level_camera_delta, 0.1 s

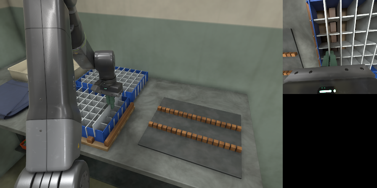R -138 532 688, 0 100 1, -94 0 34, 2. Base. Camera 630, 0 56 83, 100 0 0

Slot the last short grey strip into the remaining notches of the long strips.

R500512500500500500498 B500500500
